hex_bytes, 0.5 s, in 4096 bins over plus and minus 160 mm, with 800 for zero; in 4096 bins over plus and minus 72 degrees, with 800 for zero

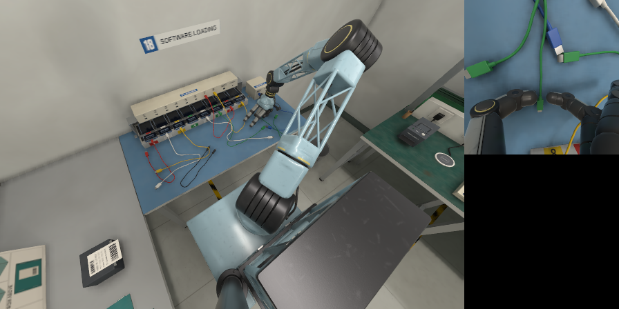R 199 825 811, -15 98 -11, -78 -19 -59, 14, tips 0 -20 157, 30 125 157, 0 18 160, -30 125 157. Base. Camera 1632, 0 85 53, 100 0 0

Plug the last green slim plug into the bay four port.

800800800800800800FBC80084880480080080080079F806800800800800800800
